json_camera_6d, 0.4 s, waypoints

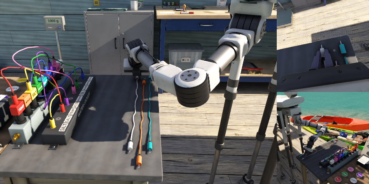R -6 -76 1150, 3 45 89, 100 1 -3, 12. Base. Camera 479, -1 -89 -46
{"arm": {"position": [-0.006, -0.076, 1.150], "rotation": [0.018, -0.895, 0.446, 1.000, 0.005, -0.031], "gripper": 0.012}, "base": [0.000, 0.000, 0.000]}

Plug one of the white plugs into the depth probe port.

{"arm": {"position": [-0.008, -0.141, 1.097], "rotation": [0.324, -0.700, 0.636, 0.937, 0.145, -0.319], "gripper": 0.000}, "base": [0.000, 0.000, 0.000]}
